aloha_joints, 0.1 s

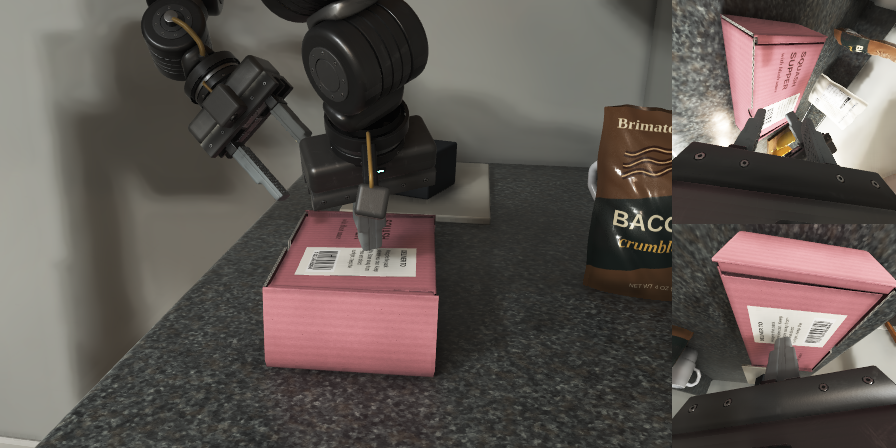R joints 93 26 -118 54 -47 40 28, 687 -240 107, 5 50 -87, -97 -19 -17, 0. L joints 87 -3 -100 87 -44 -43 59, 610 -149 148, 65 -42 -63, 67 -8 74, 50. Torso joints 844. Base. Camera 656 -898 333, 0 95 -31, 100 0 0
[1.513, -0.051, -1.752, 1.513, -0.773, -0.749, 1.032, 0.46, 1.632, 0.457, -2.053, 0.937, -0.829, 0.705, 0.484, 0.00, 0.844, 0.000, 0.000, 0.000]

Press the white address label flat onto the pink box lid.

[1.551, 0.102, -1.756, 1.658, -0.769, -0.731, 1.032, 0.46, 1.604, 0.483, -2.029, 0.991, -0.816, 0.654, 0.491, 0.00, 0.845, 0.000, 0.000, 0.000]
